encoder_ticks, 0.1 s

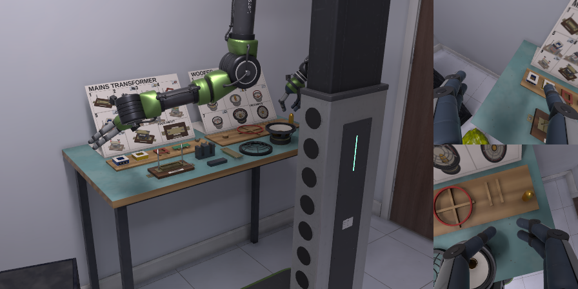R joints 27 -10 93 44 -81 59, 442 -302 118, 34 -7 -94, -16 -99 1, 34, tips 0 -25 145, 12 26 146, -12 26 146. L joints 78 -3 85 64 -98 19, 347 559 192, 74 27 -61, 41 -91 10, 126, tips 0 75 145, 12 -74 147, -12 -74 147. Torso joints 841. Base. Camera -975 1011 659, 78 -51 -35, -55 -84 -1
2350,1930,3110,2548,1126,2716,34,0,-25,145,12,26,146,-12,26,146,2940,2009,3020,2782,931,2260,126,0,75,145,12,-74,147,-12,-74,147,841,0,0,2048

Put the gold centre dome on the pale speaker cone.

2394,1940,3083,2593,1213,2694,35,0,-27,145,12,26,147,-12,26,147,2940,2009,3020,2782,931,2260,126,0,75,145,12,-74,147,-12,-74,147,841,0,0,2048
